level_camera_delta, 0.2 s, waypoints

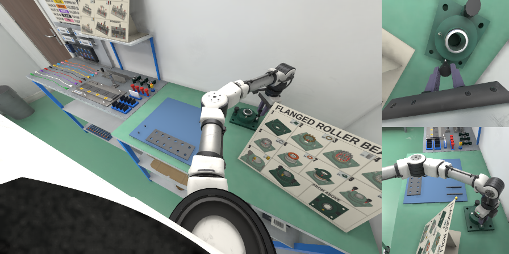R 393 490 525, 0 100 0, -15 0 99, 26. Base. Head 26 50. Camera 1433, 0 77 64, 100 0 0

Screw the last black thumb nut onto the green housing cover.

R500503501500500500492 B500500500 E499500
